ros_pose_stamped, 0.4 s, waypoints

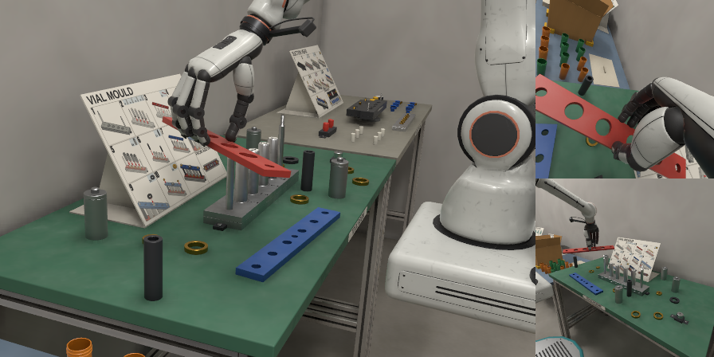R 546 68 228, 1 1 -100, 55 83 1, 39, tips 20 39 176, 30 99 178, 6 101 176, -17 115 173, -39 119 155. Base. Camera 31 1015 480, 38 -88 -30, -91 -41 5
pose: {position: {x: 0.5457, y: 0.0684, z: 0.2277}, orientation: {x: 0.289, y: 0.957, z: 0.005, w: 0.005}}
gripper: {position: 0.0390}
thumb: {thumb_x: 0.0201, thumb_y: 0.0395, thumb_z: 0.1755}
index: {index_x: 0.0305, index_y: 0.0989, index_z: 0.1776}
middle: {middle_x: 0.0057, middle_y: 0.1006, middle_z: 0.1764}
ring: {ring_x: -0.0174, ring_y: 0.1154, ring_z: 0.1728}
little: {little_x: -0.0391, little_y: 0.1187, little_z: 0.1549}
base: {forward: 0.0000, left: 0.0000, turn_left: 0.000}

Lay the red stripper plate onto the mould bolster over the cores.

pose: {position: {x: 0.5296, y: -0.0649, z: 0.2323}, orientation: {x: 0.489, y: 0.872, z: 0.000, w: 0.002}}
gripper: {position: 0.0239}
thumb: {thumb_x: 0.0249, thumb_y: 0.0702, thumb_z: 0.1651}
index: {index_x: 0.0294, index_y: 0.0808, index_z: 0.1728}
middle: {middle_x: 0.0058, middle_y: 0.0925, middle_z: 0.1741}
ring: {ring_x: -0.0174, ring_y: 0.1161, ring_z: 0.1727}
little: {little_x: -0.0390, little_y: 0.1188, little_z: 0.1549}
